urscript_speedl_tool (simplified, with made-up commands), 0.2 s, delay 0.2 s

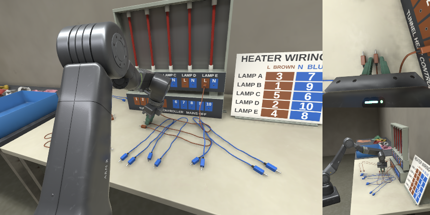R -100 411 671, -36 91 21, 50 0 87, 21. Base. Camera 430, -4 45 89, 100 9 0

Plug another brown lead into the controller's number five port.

speedl(in_tool([0.000, 0.000, 0.000, 0.00, 0.00, 0.00]), a=5)
rq_move(255)
set_base([0.000, 0.000, 0.00])
